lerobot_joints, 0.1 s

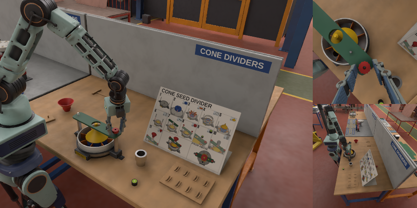R joints 62 27 3 113 14 48 -129, 292 -327 1013, 12 21 -97, 86 -51 0, 44. Torso joints 448. Base. Camera -395 -971 1714, 72 46 -52, 56 -83 5
{"j1.pos": 62.0, "j2.pos": 26.9, "j3.pos": 3.3, "j4.pos": 112.6, "j5.pos": 14.5, "j6.pos": 48.0, "j7.pos": -129.1, "grip.pos": 32, "t1.pos": 448.4, "forward.pos": 0.0, "left.pos": 0.0, "turn_left.pos": 0.0}

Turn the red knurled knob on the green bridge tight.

{"j1.pos": 61.9, "j2.pos": 26.4, "j3.pos": 3.2, "j4.pos": 113.1, "j5.pos": 14.4, "j6.pos": 47.5, "j7.pos": -129.1, "grip.pos": 32, "t1.pos": 448.4, "forward.pos": -0.1, "left.pos": -0.2, "turn_left.pos": 0.0}
